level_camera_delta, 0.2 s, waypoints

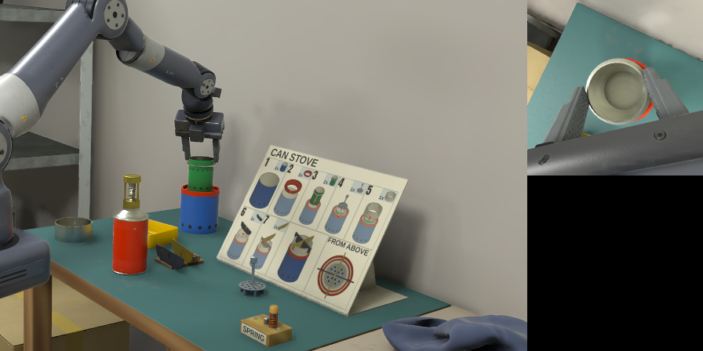R -128 372 1957, 6 87 49, 99 -1 -11, 60. Camera 558, 1 21 98, 100 -6 0

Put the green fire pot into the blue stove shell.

R500511499500500500491
